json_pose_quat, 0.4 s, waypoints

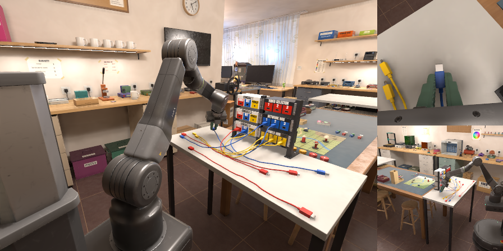R 736 108 56, 37 33 -87, 66 -75 0, 14. Base. Camera -196 -368 399, 78 55 -30, 58 -82 0
{"arm": {"position": [0.736, 0.108, 0.056], "rotation": [0.090, -0.904, -0.342, -0.241], "gripper": 0.014}, "base": [0.000, 0.000, 0.000]}

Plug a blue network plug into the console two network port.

{"arm": {"position": [0.713, 0.047, 0.116], "rotation": [0.038, -0.956, -0.142, -0.255], "gripper": 0.000}}
